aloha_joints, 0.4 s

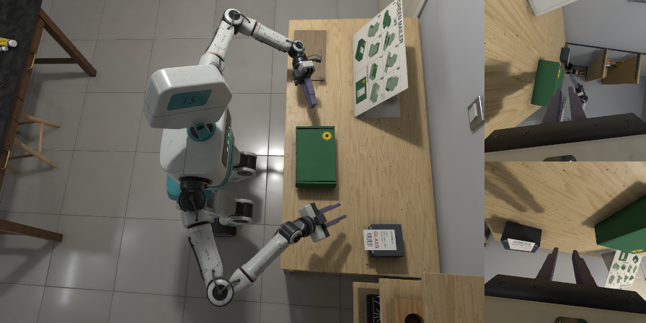R joints 81 70 -89 118 -119 34 37, 565 -206 124, 69 43 -58, -46 88 11, 36. L joints 36 78 -59 94 -5 57 -5, 455 243 118, 30 -95 -10, 31 -1 95, 17. Torso joints 295. Base. Camera 391 -502 1606, -13 30 -94, 99 8 -11
[0.626, 1.366, -1.036, 1.639, -0.082, 1.003, -0.093, 0.14, 1.422, 1.226, -1.549, 2.060, -2.083, 0.598, 0.648, 0.28, 0.295, 0.000, 0.000, 0.000]

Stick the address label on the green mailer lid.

[0.626, 1.366, -1.036, 1.640, -0.082, 1.002, -0.093, 0.14, 1.518, 1.231, -1.662, 2.078, -2.362, 0.693, 0.277, 0.34, 0.294, 0.000, 0.000, 0.000]
